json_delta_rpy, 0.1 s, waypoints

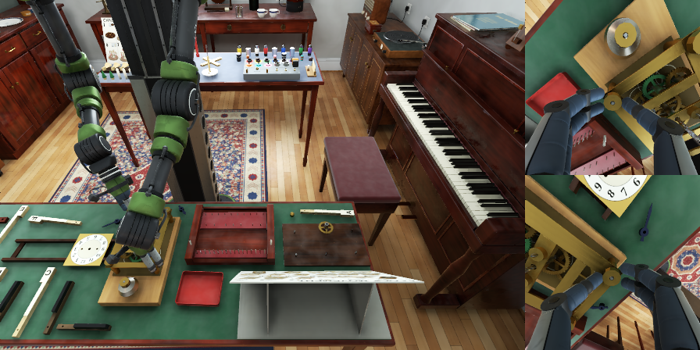R 390 -55 905, -1 -1 -100, -72 -70 2, 24, tips 0 -22 145, 12 19 146, -12 19 146. L 582 68 906, 1 0 -100, -69 -73 -1, 23, tips 0 21 145, 12 -20 147, -12 -19 146. Base. Camera 981 401 1655, -71 0 -71, 1 100 -1

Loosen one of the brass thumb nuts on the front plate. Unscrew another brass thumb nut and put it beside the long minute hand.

{"right": {"position": {"x": 0.7, "y": 1.8, "z": 0.8}, "rotation": {"roll": 0.5, "pitch": -0.6, "yaw": -10.0}, "grip": 0.16, "thumb": {"thumb_x": 0.0, "thumb_y": -0.5, "thumb_z": -0.1}, "index": {"index_x": 0.0, "index_y": -5.0, "index_z": 0.0}, "middle": {"middle_x": 0.0, "middle_y": -3.9, "middle_z": 0.0}}, "left": {"position": {"x": -0.9, "y": -1.0, "z": 0.4}, "rotation": {"roll": -0.2, "pitch": 0.2, "yaw": -10.2}, "grip": 0.12, "thumb": {"thumb_x": 0.0, "thumb_y": -4.4, "thumb_z": 0.0}, "index": {"index_x": 0.0, "index_y": 4.6, "index_z": 0.0}, "middle": {"middle_x": 0.0, "middle_y": 3.6, "middle_z": 0.0}}, "base": {"forward": -0.2, "left": -0.8, "turn_left": 0.0}}
